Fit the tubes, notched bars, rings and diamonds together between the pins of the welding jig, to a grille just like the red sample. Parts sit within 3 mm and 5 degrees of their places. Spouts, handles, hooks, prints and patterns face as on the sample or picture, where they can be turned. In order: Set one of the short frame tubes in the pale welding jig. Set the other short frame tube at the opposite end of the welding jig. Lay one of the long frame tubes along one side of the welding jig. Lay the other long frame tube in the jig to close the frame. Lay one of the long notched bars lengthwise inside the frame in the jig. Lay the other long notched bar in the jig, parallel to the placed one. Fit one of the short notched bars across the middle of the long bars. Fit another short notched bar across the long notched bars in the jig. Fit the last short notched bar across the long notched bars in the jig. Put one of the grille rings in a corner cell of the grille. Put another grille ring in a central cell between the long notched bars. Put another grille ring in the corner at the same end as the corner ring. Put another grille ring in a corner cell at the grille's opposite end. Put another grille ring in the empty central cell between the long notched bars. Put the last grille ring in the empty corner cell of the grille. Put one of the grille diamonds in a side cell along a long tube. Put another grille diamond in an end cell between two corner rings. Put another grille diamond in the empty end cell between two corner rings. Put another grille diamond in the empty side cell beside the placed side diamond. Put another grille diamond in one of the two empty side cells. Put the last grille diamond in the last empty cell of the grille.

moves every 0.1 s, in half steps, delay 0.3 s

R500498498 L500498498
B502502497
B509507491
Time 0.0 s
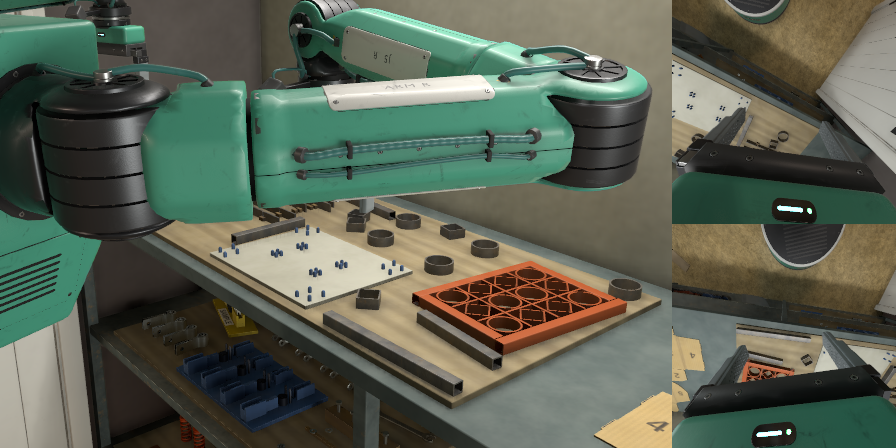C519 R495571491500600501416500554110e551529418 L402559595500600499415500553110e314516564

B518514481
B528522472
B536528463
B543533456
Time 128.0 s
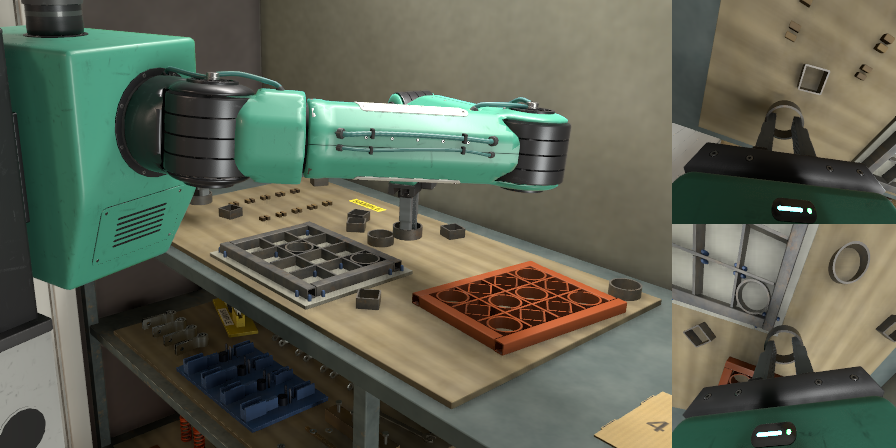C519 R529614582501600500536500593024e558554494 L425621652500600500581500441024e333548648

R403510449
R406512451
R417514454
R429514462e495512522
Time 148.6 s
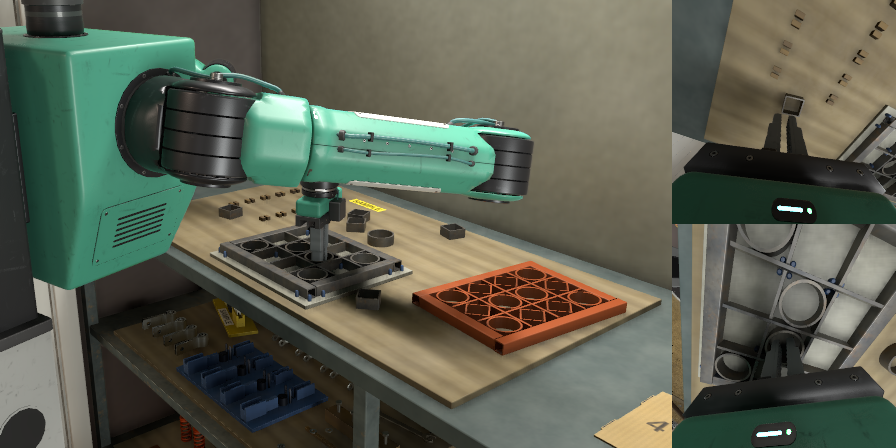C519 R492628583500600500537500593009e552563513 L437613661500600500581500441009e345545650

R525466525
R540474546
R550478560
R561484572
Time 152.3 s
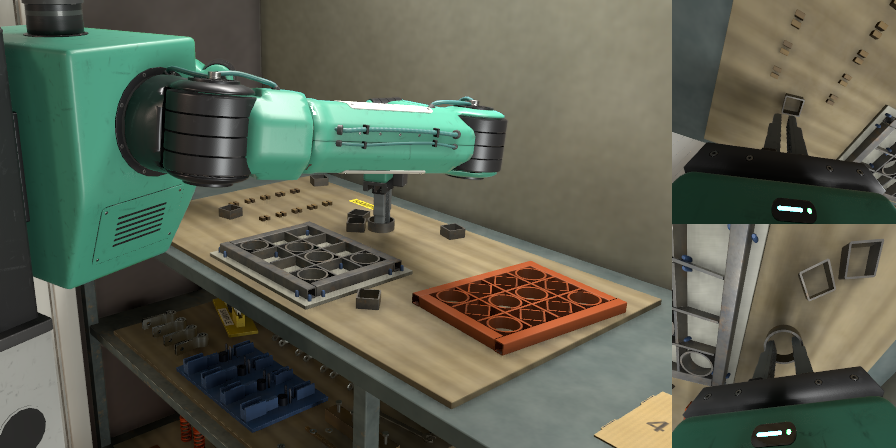C519 R523622619500600500537500593024e546559528 L437613661500600500581500441009e345545650

hold
R481488496
R459478493
R432476492
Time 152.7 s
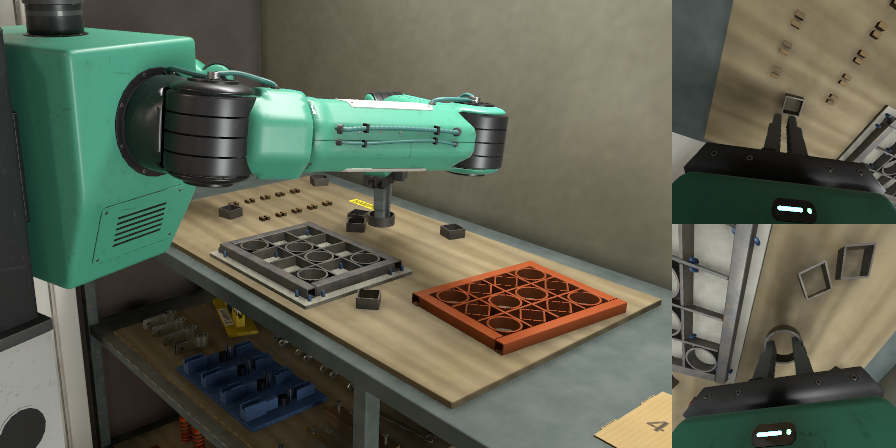C519 R523620619500600500537500593024e546558528 L437613661500600500581500441009e345545650

R415484490
R399492490
R394498489
R405506490
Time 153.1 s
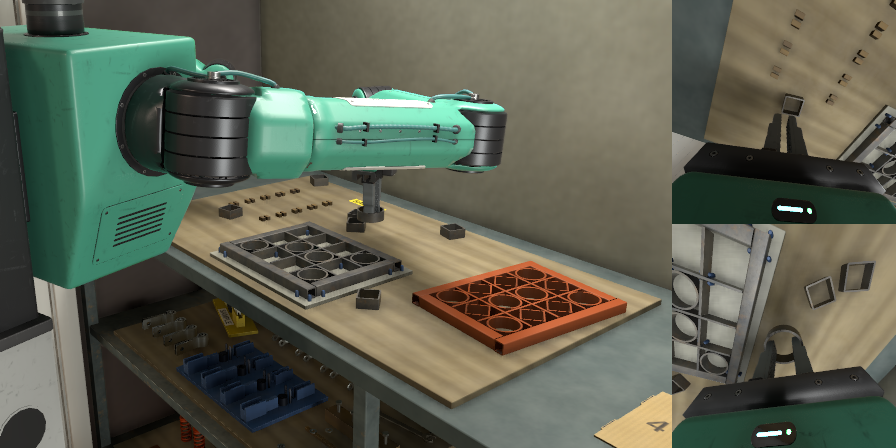C519 R517617618500600500537500593024e545557530 L437613661500600500581500441009e345545650

R420514491
R440520492
R459520493
R480512495
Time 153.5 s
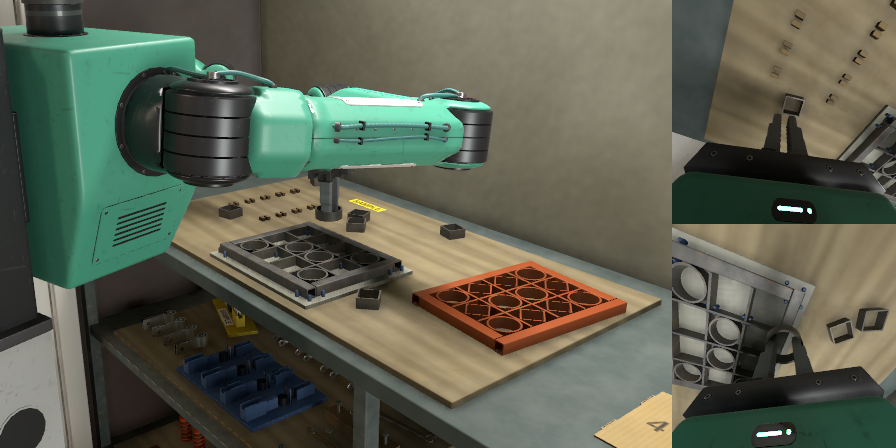C519 R494617616500600500537499593024e541558536 L437613661500600500581500441009e345545650

hold
R501500498
hold
hold
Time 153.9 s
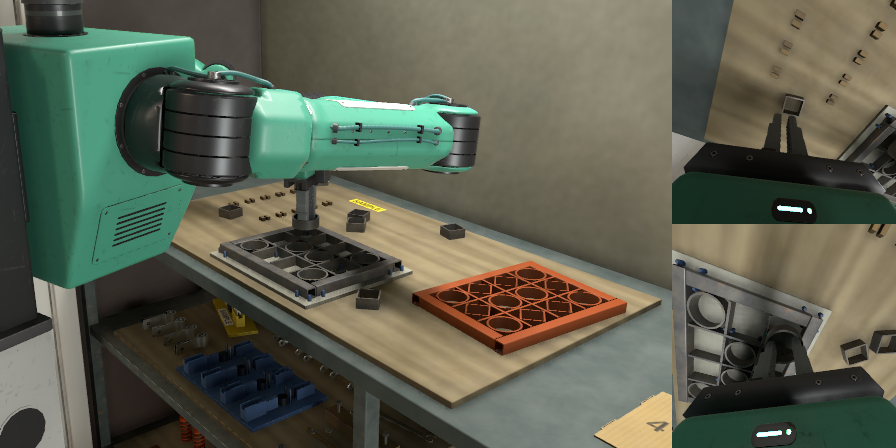C519 R485620615500600500537500593024e538560539 L437613661500600500581500441009e345545650

L500498498
R500498498
R500500498
R498504499
R500506498
R500508498
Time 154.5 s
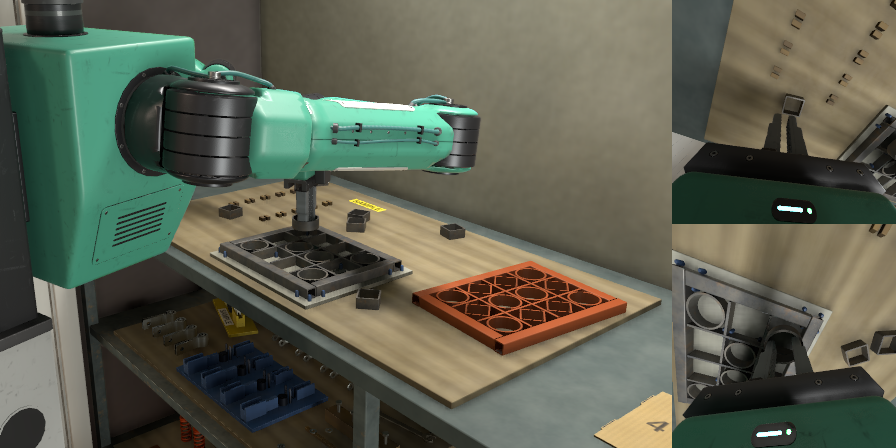C519 R485621615500600500537500593024e538560539 L437613661500600500581500441009e345545650

R500508498
R500510498
R500508498
R501508496
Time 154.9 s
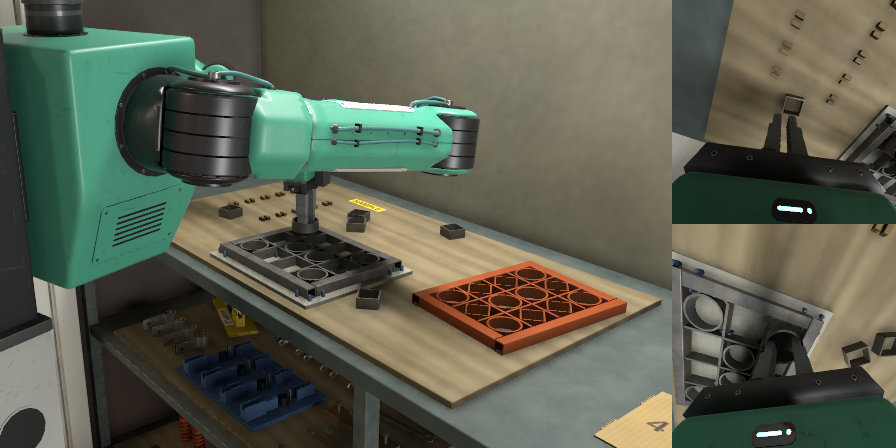C519 R485623616500600500537500593024e538561539 L437613661500600500581500441009e345545650

R501508496
R500508498
R500508498
R500510498
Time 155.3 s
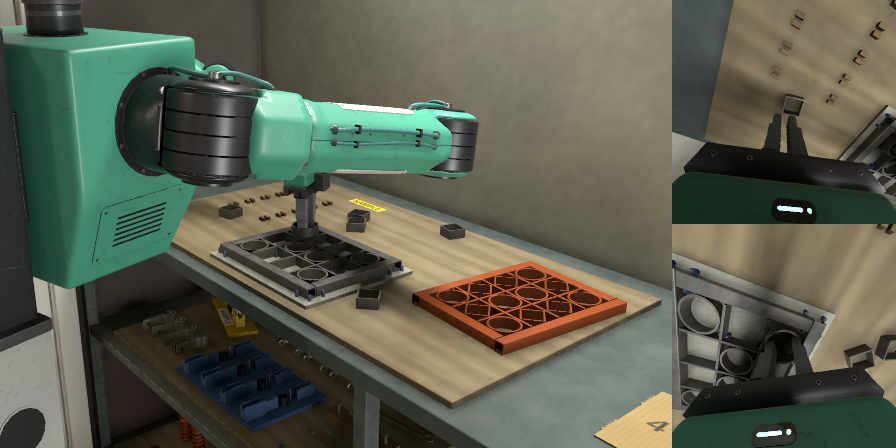C519 R485625616500600500537500593024e538562539 L437613661500600500581500441009e345545650

R500510498
R500508498
R500506498
hold
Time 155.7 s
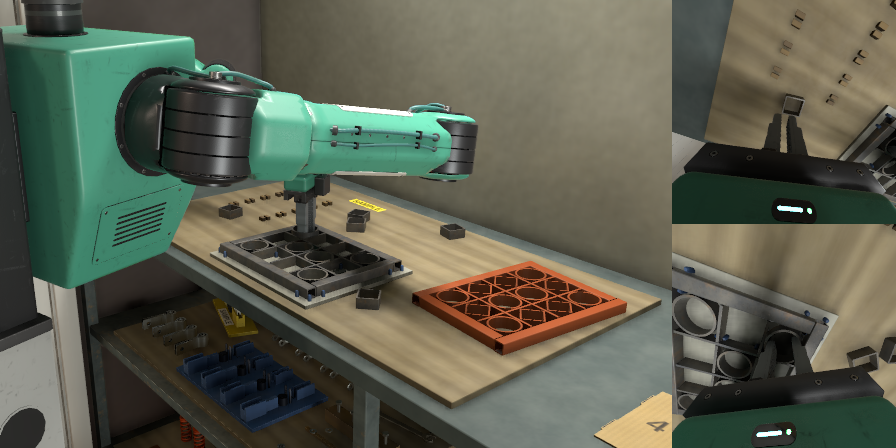C519 R485627616500600500537500593024e538564539 L437613661500600500581500441009e345545650

hold
R501500496500500500490 L505506495500504500500
R501500496500500500490 L508516490500506500503
R501500498500500500490 L511528487500508500503
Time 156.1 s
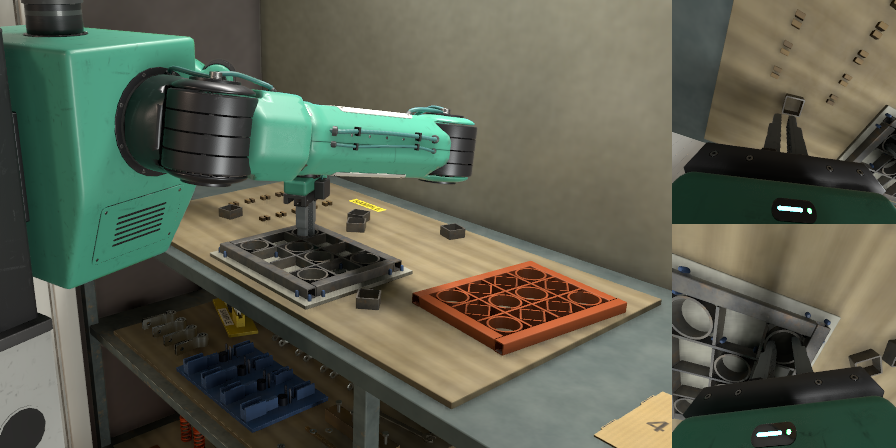C519 R485629616500600500537500593024e537564539 L437613661500600500581500441009e345545650

R500498498500500500496 L513534486500508500497
L511532487500508500500
R500496498 L508522490
R500490498 L502512493500502500500
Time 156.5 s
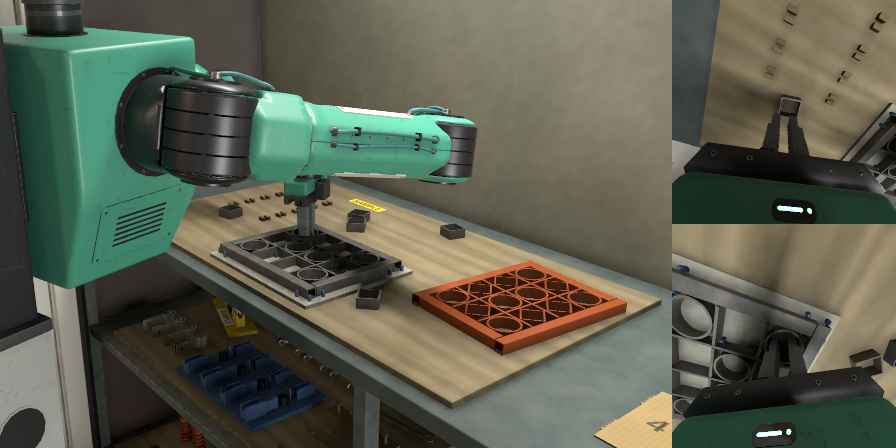C519 R485629616500600500537500593014e537564539 L439617660500600500578500437012e347546650

R500480498
R500466498
R502458500
R514460509500496500500
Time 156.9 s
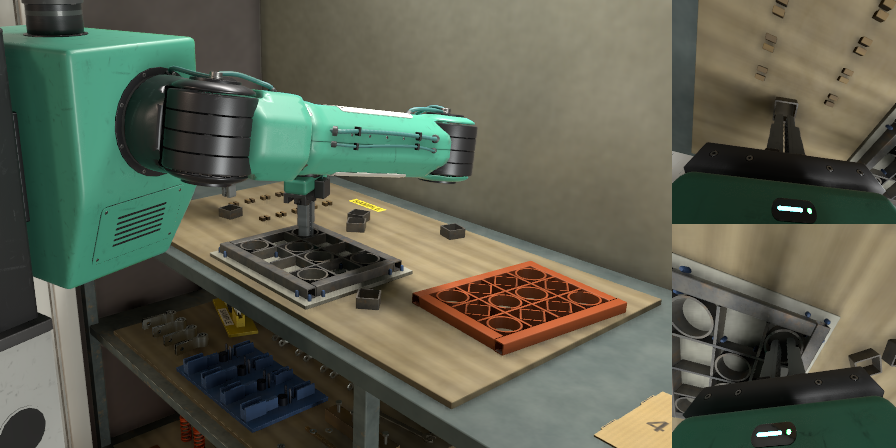C519 R485628616500600500536500593009e537564540 L440622659500600500576500435004e349549651

R528468522500492500497
R544476537500488500500
R557482550500486500500
R568488560500484500500
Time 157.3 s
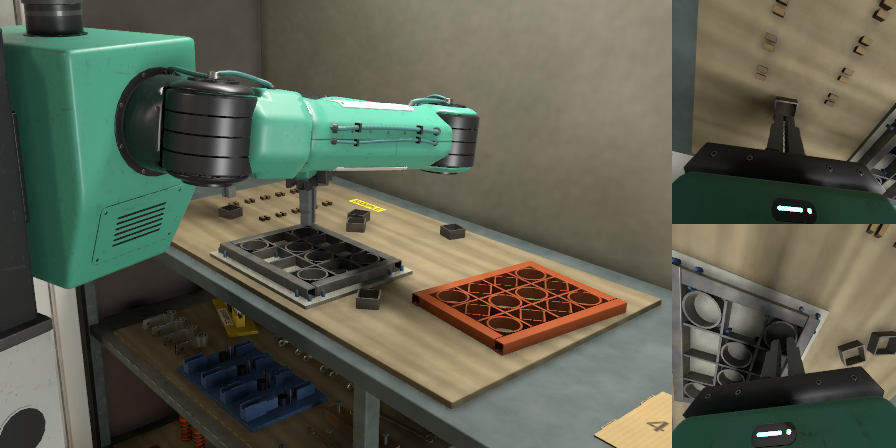C519 R486620617500600500535500594003e538560540 L440622659500600500576500435004e349549651

R571494563500482500500
R565502556502482500500
R555508546502486500500
R541516533502490500500
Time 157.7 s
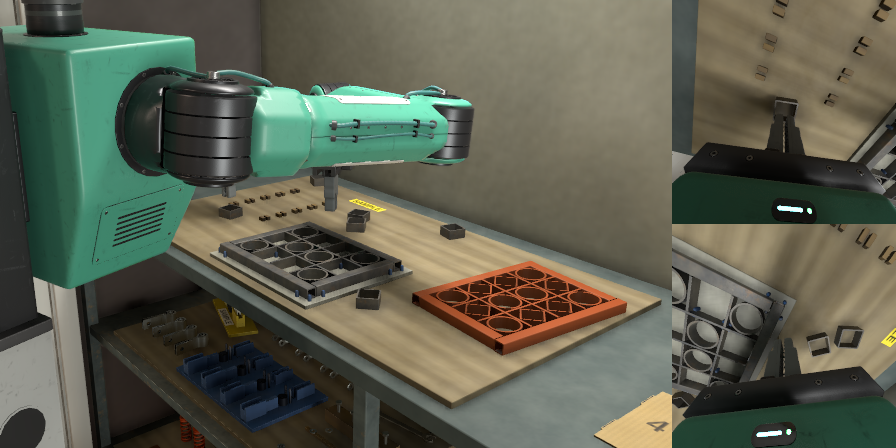C519 R499617629500600499525501597003e536558543 L440622659500600500576500435004e349549651

R526518522502492500500
R513512509
hold
hold
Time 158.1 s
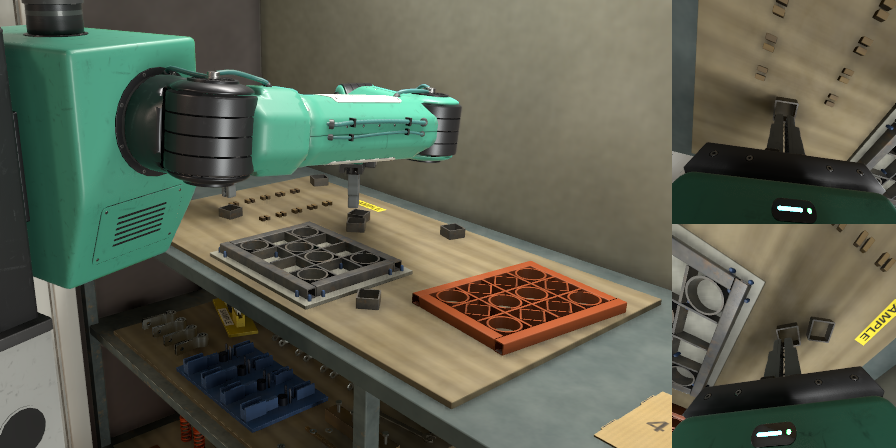C519 R509619637500600500516500599003e532558547 L440622659500600500576500435004e349549651

hold
R501498498
hold
L501498498
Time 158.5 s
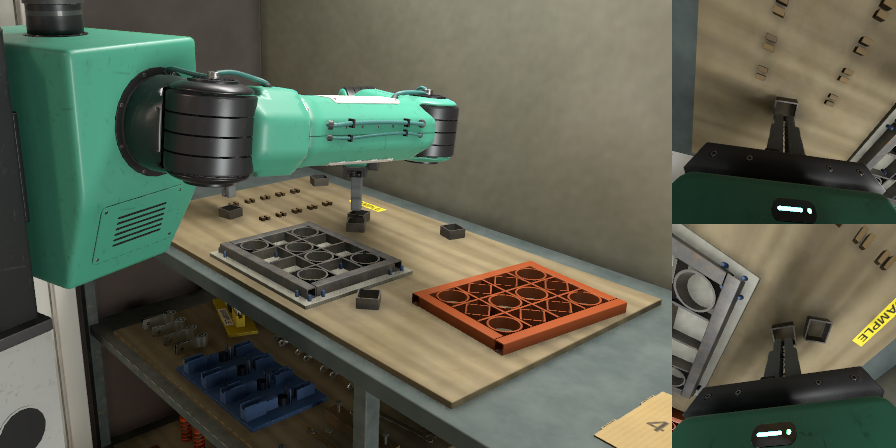C519 R510621639500600500514500599003e531558548 L440622659500600500576500435004e349549651

L503498495
hold
hold
hold
R501508496 L499508496
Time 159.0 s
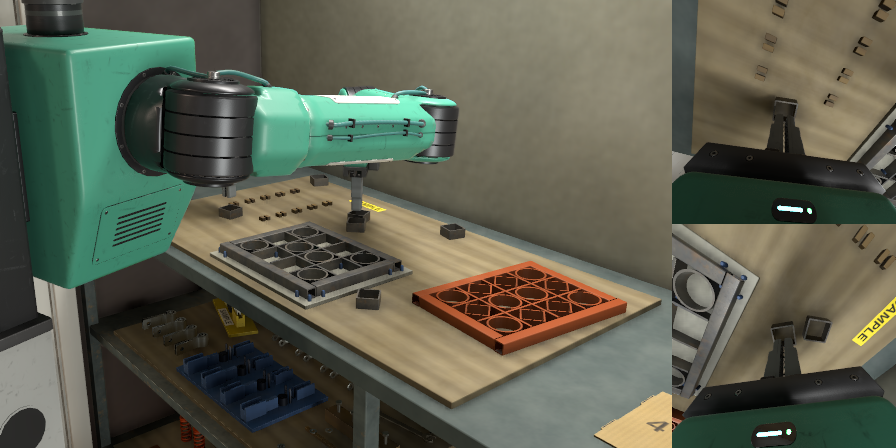C519 R510621639500600500514500599003e531558548 L440622659500600500576500435004e349549651

R503518495 L501518496500498500500
R503528497 L501530496
R501532498 L501534496
R499532496 L499532496
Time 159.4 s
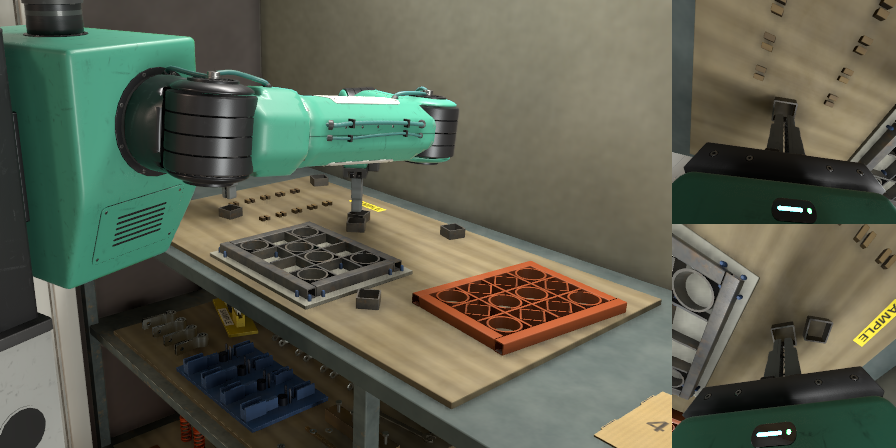C519 R511622639500600500514500599003e531559548 L440623658500600500576500435004e349549651

R499524496 L500522498
R500514498 L500512498
R500506498500500500513 L500506498502500500513
L500502498
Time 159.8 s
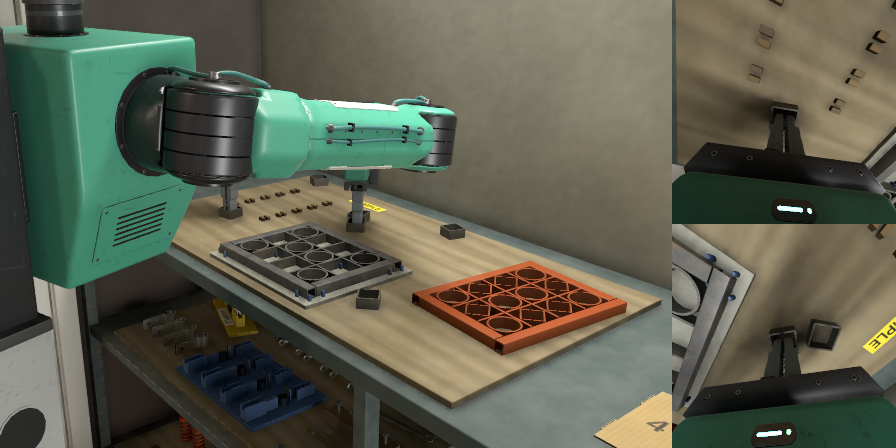C519 R511629639500600500514500599003e531562548 L440630658500600500577500436004e350553651

L501500498500500500500
L501498498
hold
hold
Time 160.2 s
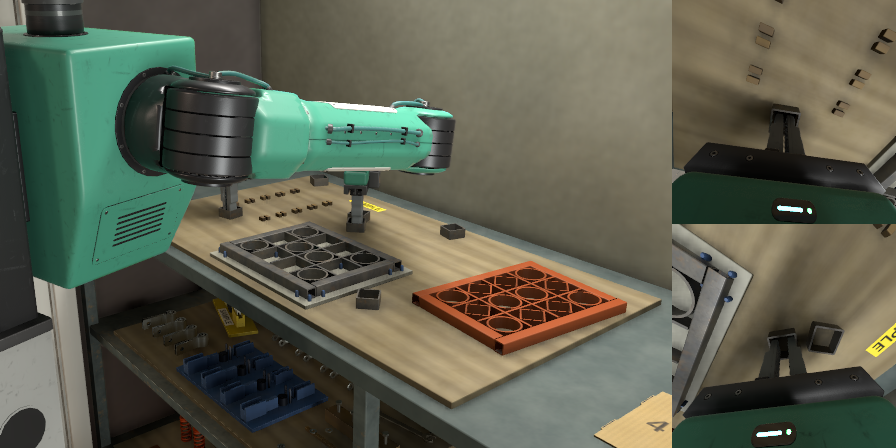C519 R511630639500600500514500599013e530563548 L440631658500600500577500436004e350554650

hold
hold
hold
hold
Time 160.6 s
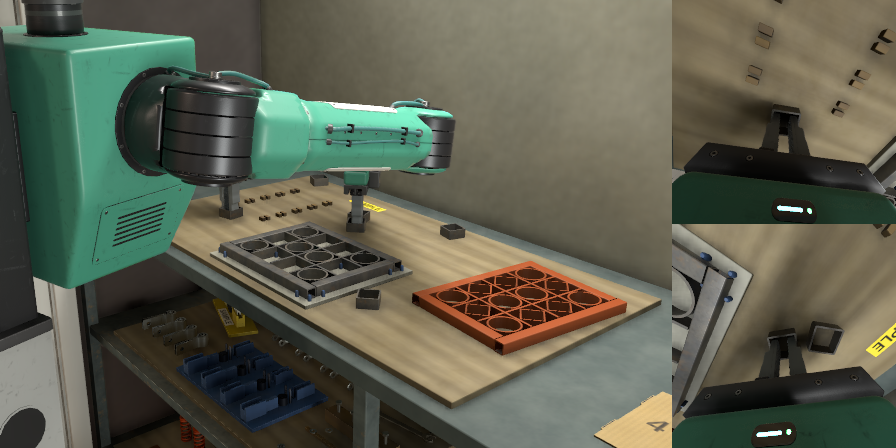C519 R511630639500600500514500599012e530563548 L441631658500600500577500436013e350554650

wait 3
R499494496 L500492498
R499486496 L500484498
R500472498 L499472496
R500462498 L499462496
R500460498 L500460498
R499464496 L500464498
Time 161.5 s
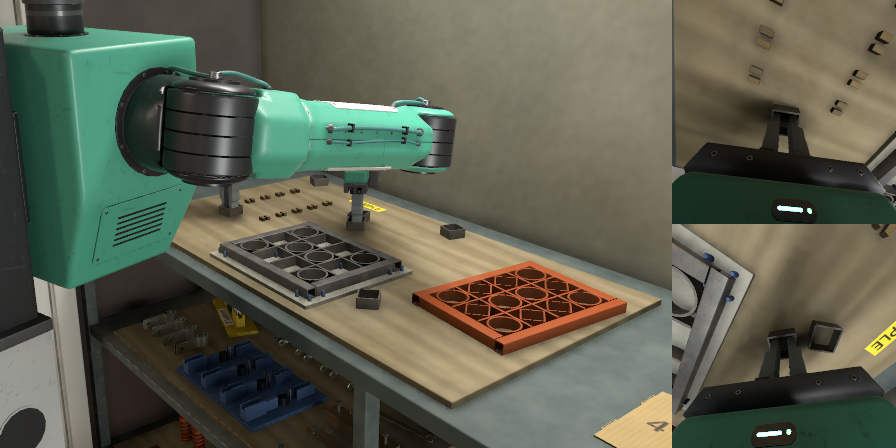C519 R511629639500600500514500599012e530563548 L441630658500600500577500436013e350553650

R500472498 L500474498
R501480498 L500482498
hold
hold
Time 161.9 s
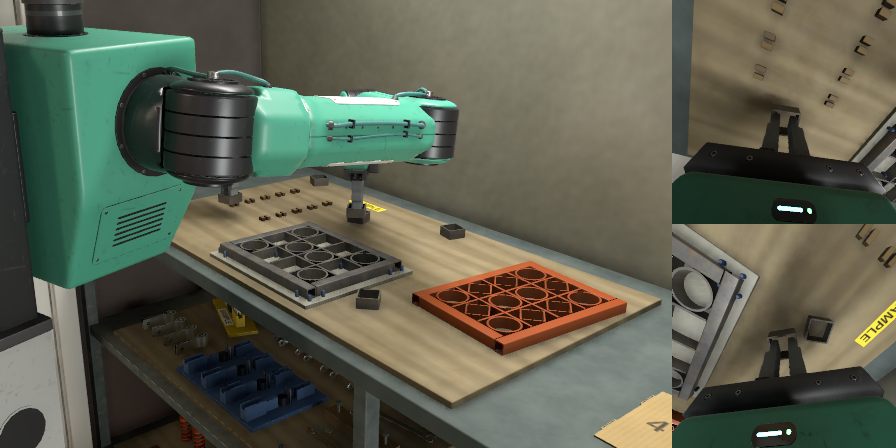C519 R511621639500600500514500599012e531559548 L440622658500600500577500436013e349550651

L501496496
Le506496501
hold
L500498498
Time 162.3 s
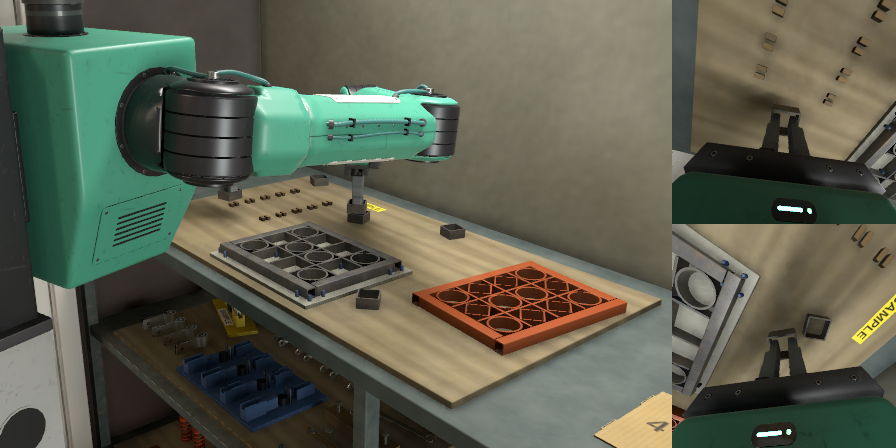C519 R511620639500600500514500599012e532558548 L440621658500600500577500436013e349549651

hold
hold
R497486480
R492476459
R490474434
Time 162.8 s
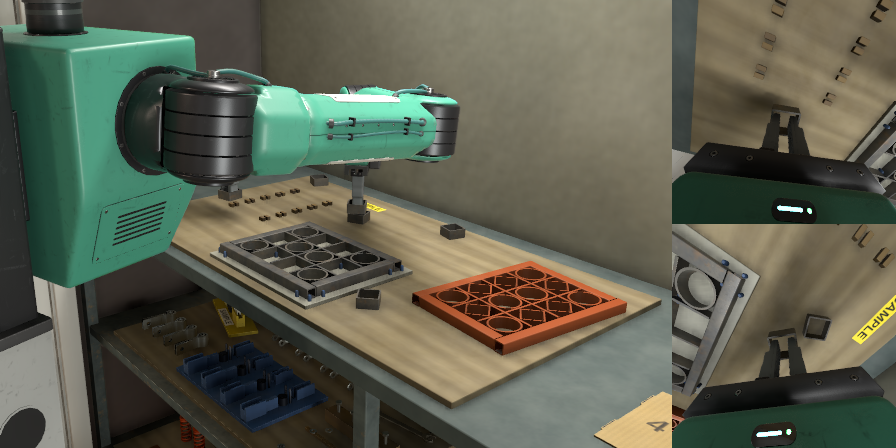C519 R511620639500600500514500599012e532558548 L441621658500600500577500436013e349549651

R488478416500498500500
R487484402
R485490395
R482500391498498500500
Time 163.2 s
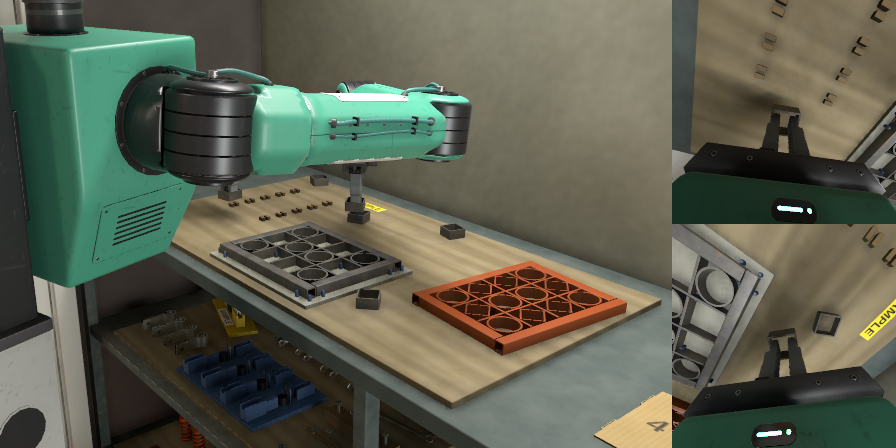C519 R510617632500600500514500599012e537556542 L440621658500600500577500436013e349549651

R482506393
R485512405498498500500
R487518421e523504449
R490522441499498502500
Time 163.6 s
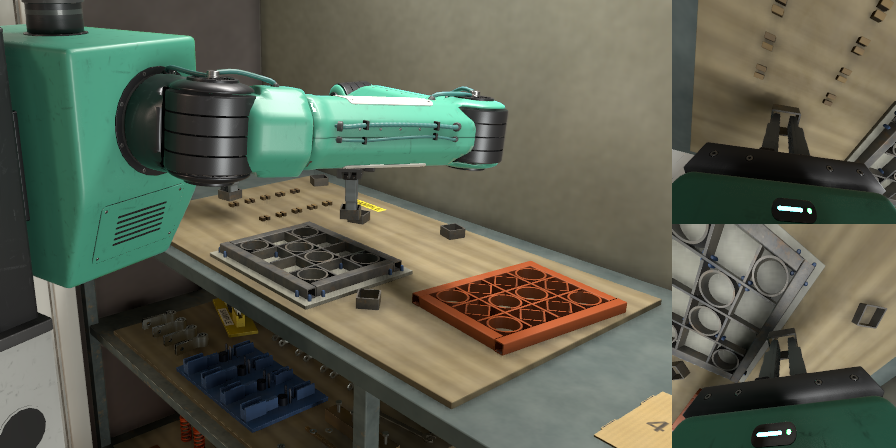C519 R506615611501600501513499599012e547556527 L441621658500600500577500436013e349549651

R492522461
R495514479
hold
hold
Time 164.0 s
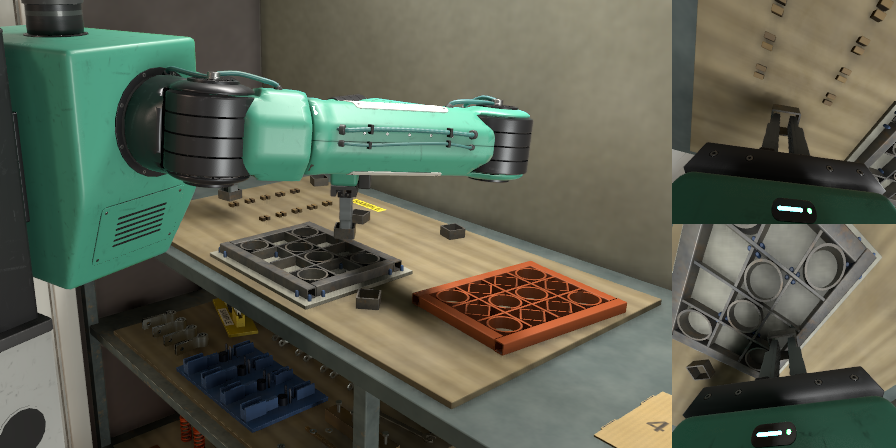C519 R504619595500600500512500599012e552557515 L441621658500600500577500436013e349549651

R500498498
hold
R500500500
R500504500
R500506500
R500508498
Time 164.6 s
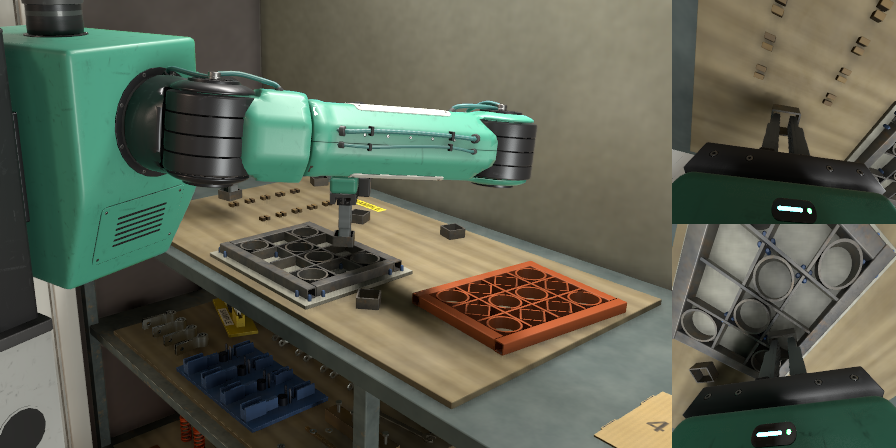C519 R503621592500600500511500599012e553558514 L441621658500600500577500436013e349549651

R498508499
R498510499
R500510498
R500510498
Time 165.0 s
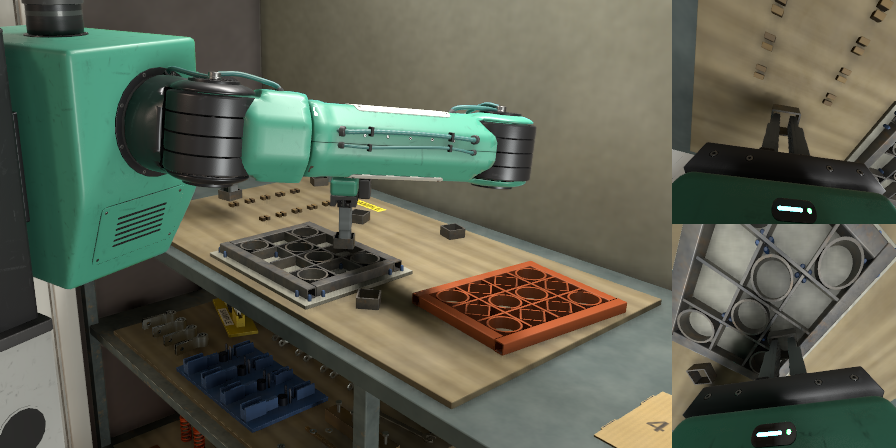C519 R504622592500600500511500599012e552559514 L441621658500600500577500436013e349549651

R500508498
R500508498
R500508498
R500510498
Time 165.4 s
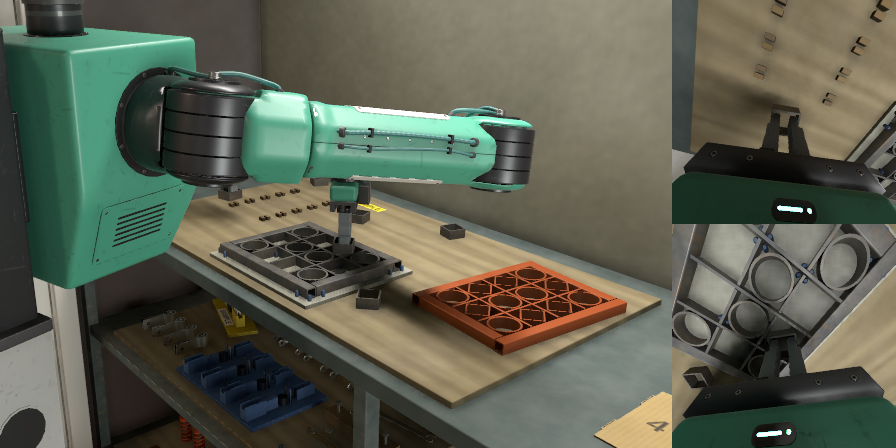C519 R503625592500600500511500599012e552560514 L441621658500600500577500436013e349549651

R500510498
R500508498
R500506498
R500504498
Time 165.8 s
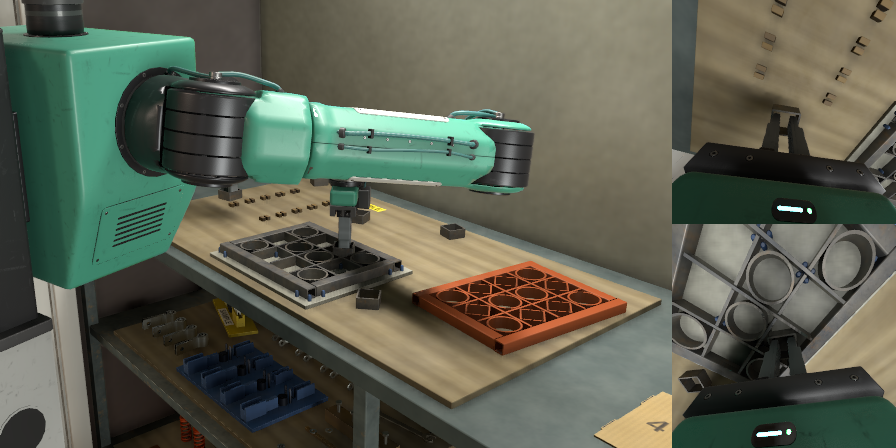C519 R503627592500600500511500599012e552561514 L441621658500600500577500436013e349549651

R497502497
hold
hold
R500502498500500500500
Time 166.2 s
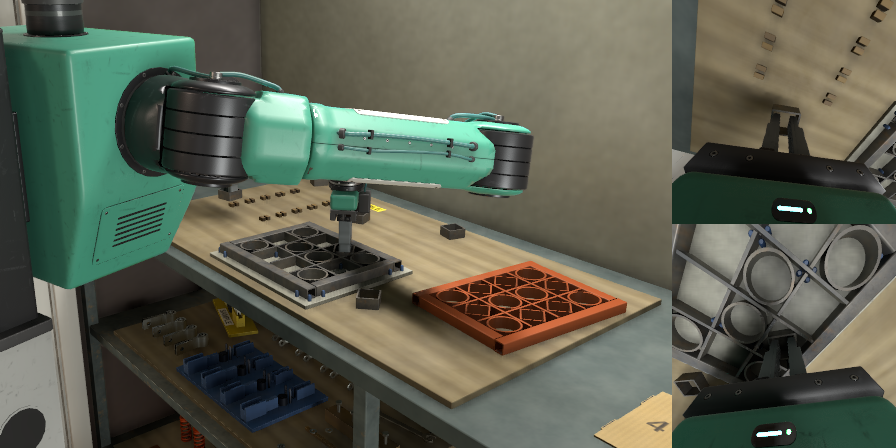C519 R504628593500600500511500599012e552562514 L441621658500600500577500436013e349549651

R500502498500500500494
hold
hold
hold
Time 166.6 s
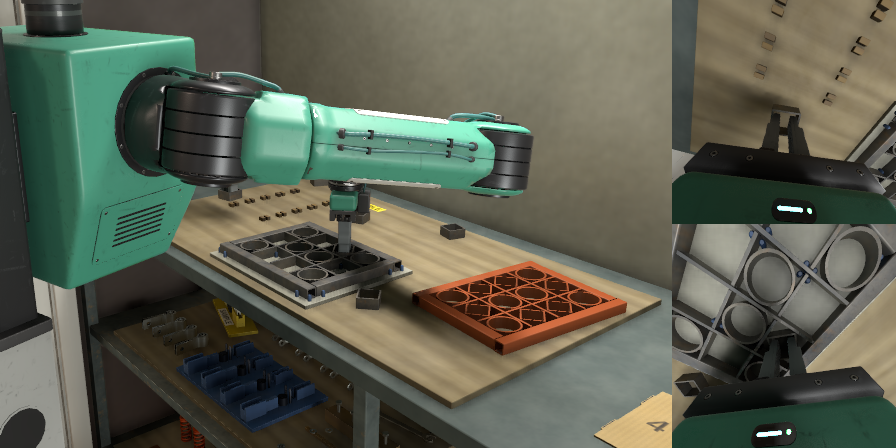C519 R503628592500600500511500599012e552562514 L441621658500600500577500436013e349549651

R500496498
R500490498
R500480498
R500466498
R502456500 L501496496
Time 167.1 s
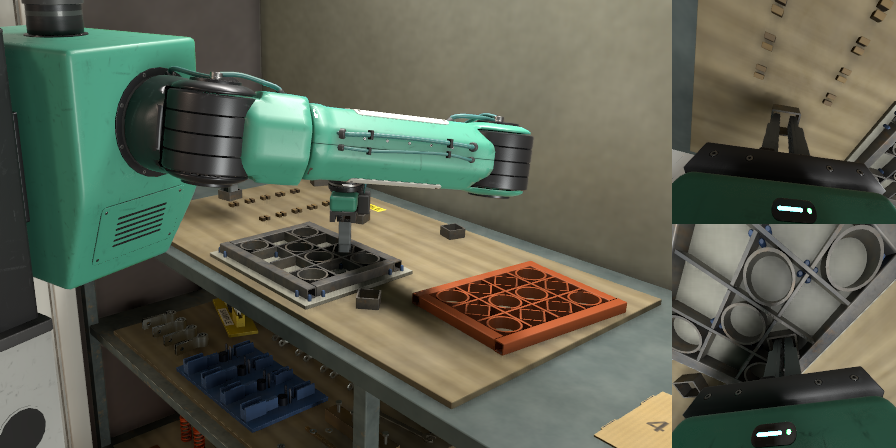C519 R503629592500600500511500599003e552562514 L441621658500600500577500436013e349549651

R514458507500496500500 L508486482500494500500
R529466518500492500500 L520474462500488500500
R551474531500486500500 L533470441500482500500
R566476542500482500500 L543474424500478500500e548484503
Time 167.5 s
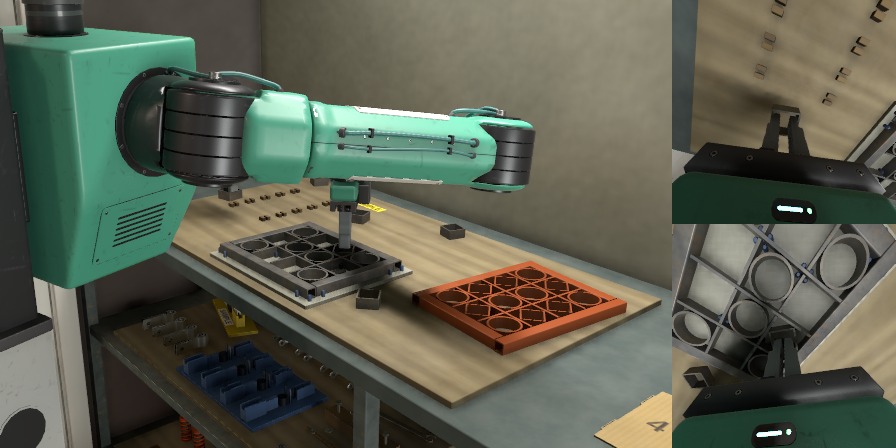C519 R504623592500600500511500599003e552559514 L441621658500600500577500436013e349549651

R578478549500480500500 L551478412500474500500e560486502
R583482554502478500500 L554484402500470500500
R586486555502478500500 L553492398500468500500
R584490556502478500500 L554498400500470500500
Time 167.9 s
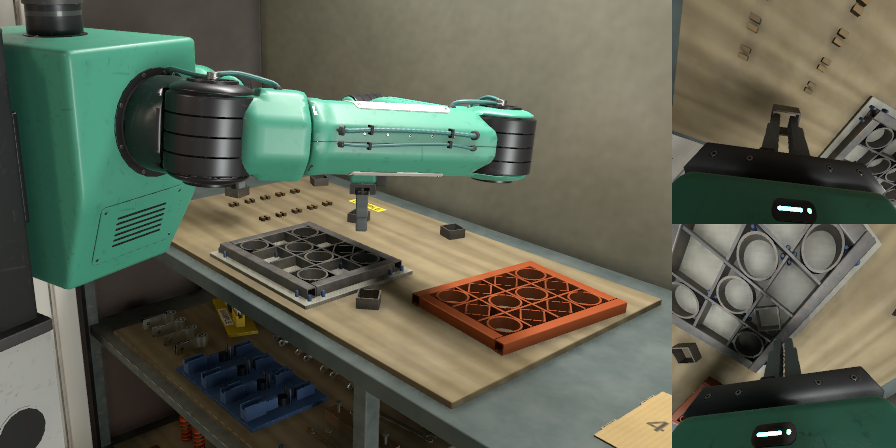C519 R511617597500600500504500600003e553556515 L446616649500600500582500443013e355546651

R584494556501478498500 L554504400500470500500
R586500555501476498500 L554510402500470500500
R586506555501476498500 L547518414500472498500
R581512554500478500500 L538522429500478498500
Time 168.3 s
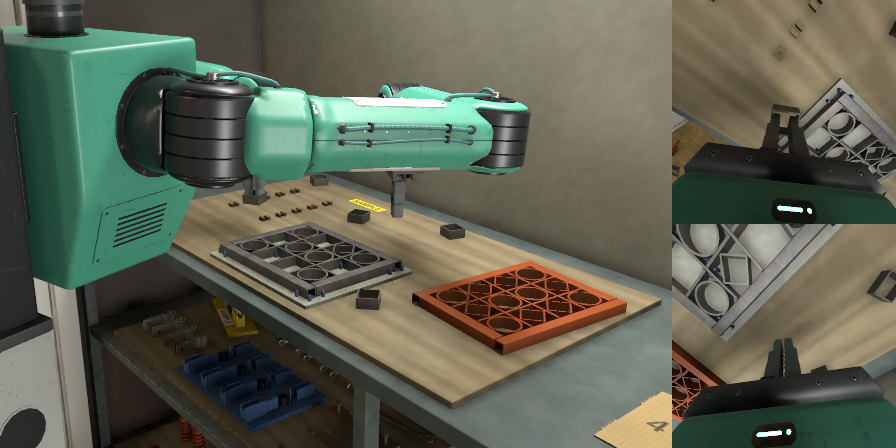C519 R531614610499600500486500599003e551554519 L458614627500600500594500465013e369546650

R571516548500480500500 L526526446500484500500
R559520541501484498500 L518526465500490500500
R542522529501488498500 L508516482500494498500
R527522518501492498500
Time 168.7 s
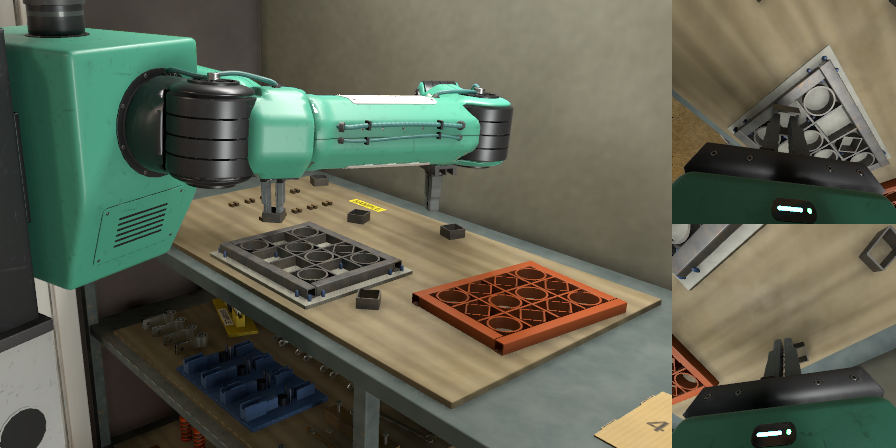C519 R549615622499600500470500595003e546554529 L469618609500600500599500484013e385549647

R513514509
hold
hold
hold
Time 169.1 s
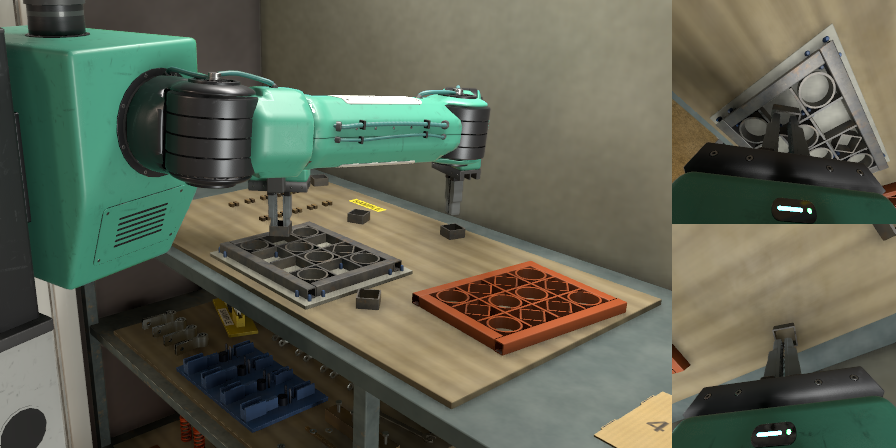C519 R559620629499600500461500592003e540556538 L471622604500600500599500489013e389552645

hold
hold
R496498499 L496498501
hold
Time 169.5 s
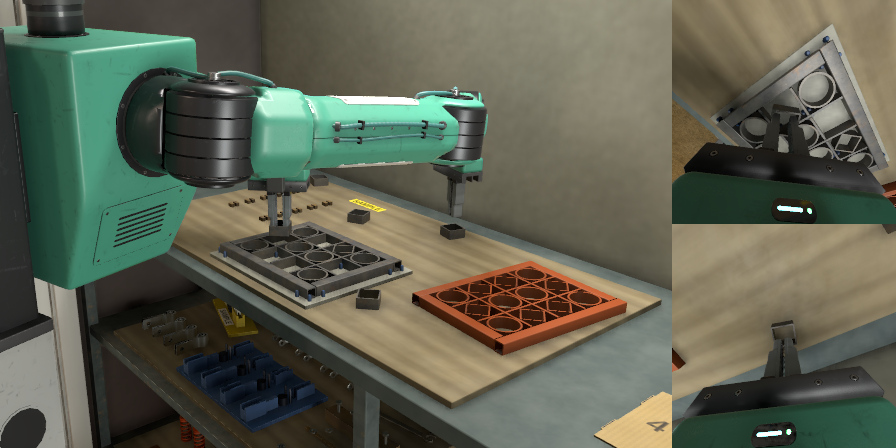C519 R560621629500600500461500592003e540557538 L471622604500600500599500489013e389552645

R496498499
hold
hold
hold
L500500500
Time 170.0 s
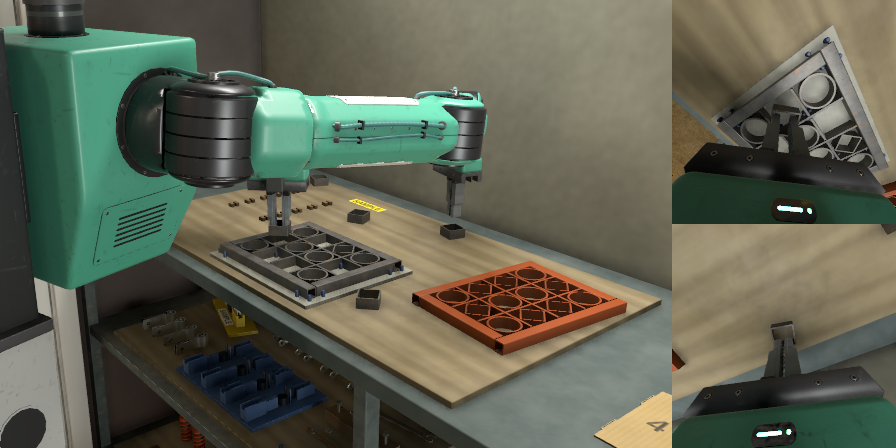C519 R560621629500600500461500592003e540557538 L471622605500600500599500489013e389552646

L500502502
L498506500
L498508499
L498508499
L498508499
L498510499e502500500
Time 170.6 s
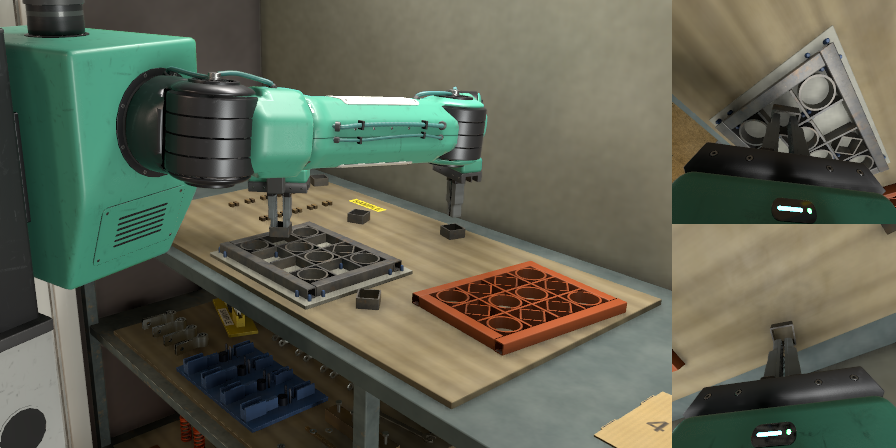C519 R560621629500600500461500592003e540557538 L471622605500600500599500489013e389552646

L498510499
L498508500
L500508498
L500510498
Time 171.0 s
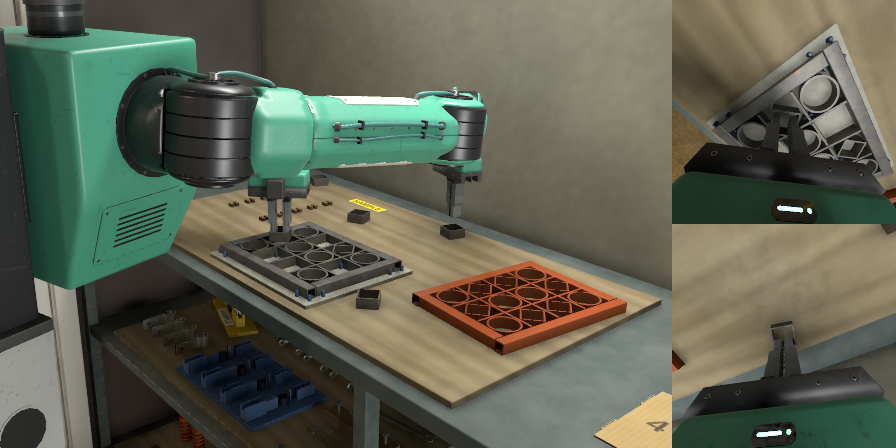C519 R560621629500600500461500592003e540557538 L471625605500600500599500489013e389553645

L498510499
L498508499
L498508499
L498508499
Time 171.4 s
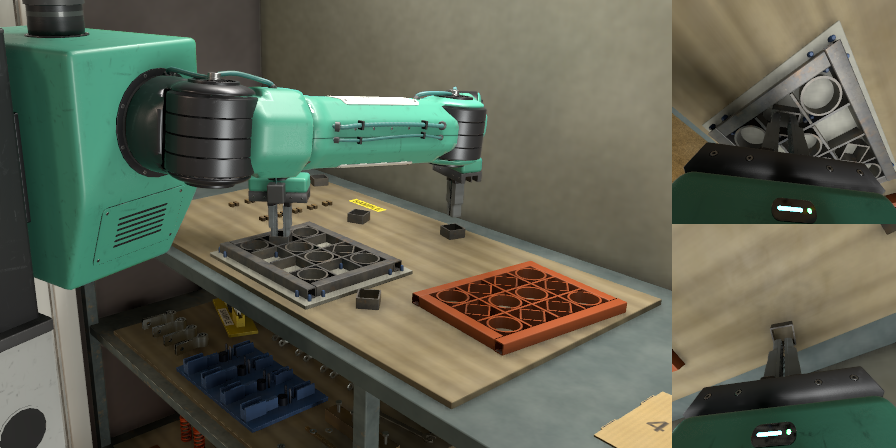C519 R560621629500600500461500592003e540557538 L471627605500600500599500489013e390554645

L498506499
hold
hold
R500506498500498500500 L498500500500500500494
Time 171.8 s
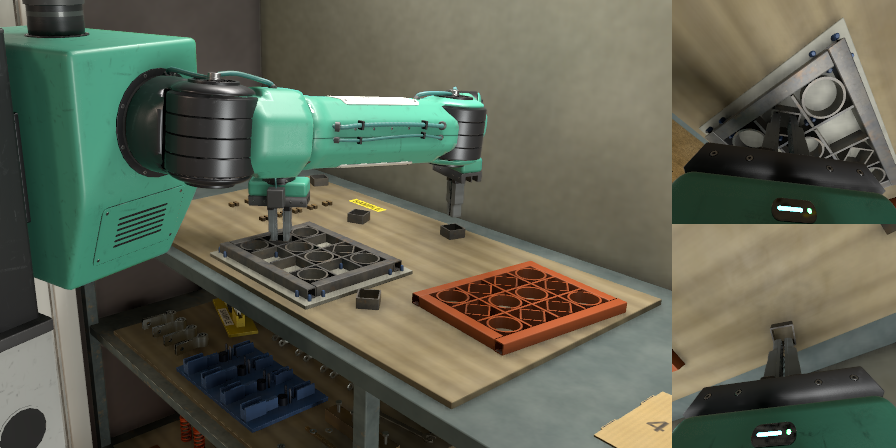C519 R560621629500600500461500592003e540557538 L471629605500600500599500489013e390555645

R501518498500496500500
R499530496
R497534497
R498530499
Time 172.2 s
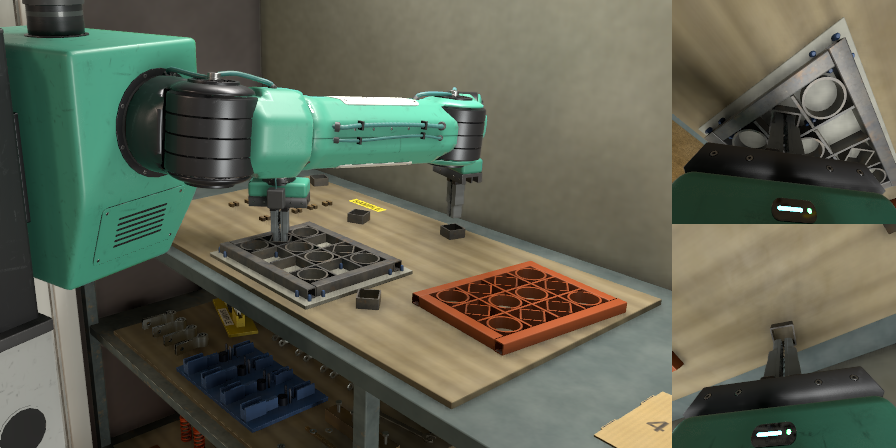C519 R560622629500600500460500592003e540557538 L471630605500600500599500489004e390555645

R498522499 L498496499
R498512499 L498490499
R498506499500500500512 L498480499
L498466499
